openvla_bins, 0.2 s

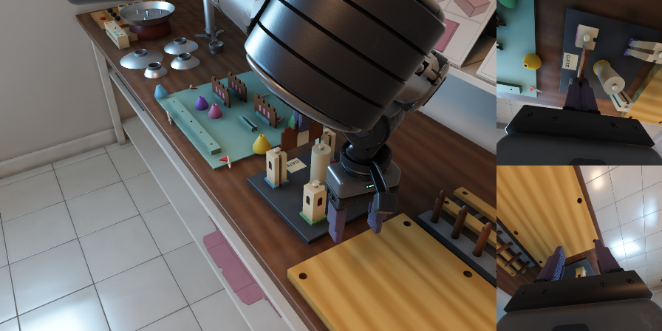R 171 98 721, 4 79 61, -96 20 -19, 57. L 129 -98 1079, 4 79 61, 52 51 -69, 5. Base. Camera 748, -4 -79 -61

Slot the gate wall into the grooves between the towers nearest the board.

128 128 128 128 128 128 156 128 137 135 128 128 128 1 128 128 128
